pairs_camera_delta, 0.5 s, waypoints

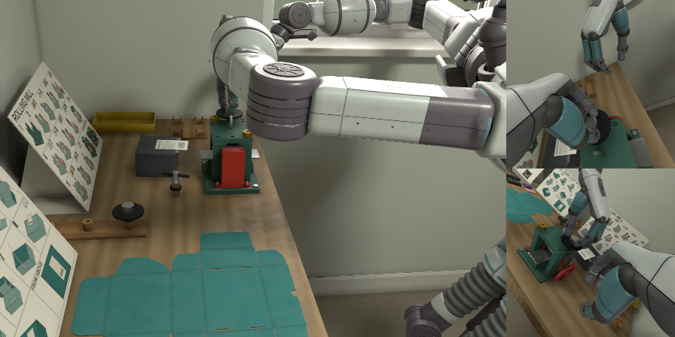R 7 -245 1667, -17 91 39, -82 9 -57, 37, tips 21 29 153, 33 87 154, 9 86 154. L -64 -177 1520, -3 90 43, 33 41 -85, 21, tips 22 -38 154, 34 -79 155, 9 -80 155. Base. Camera 758, 5 -88 -47

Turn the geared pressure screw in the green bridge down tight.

R: position x=+0 y=+0 z=+0 thumb thumb_x=+0 thumb_y=+0 thumb_z=+0 index index_x=+0 index_y=+0 index_z=+0 middle middle_x=+0 middle_y=+0 middle_z=+0 | L: position x=+0 y=+1 z=+0 rotation rx=-0.6 ry=+11.4 rz=+6.1 grip=-19 thumb thumb_x=+3 thumb_y=-30 thumb_z=-12 index index_x=-3 index_y=+16 index_z=-6 middle middle_x=-1 middle_y=+19 middle_z=-7 | base forward=+0 left=+0 turn_left=+0.0
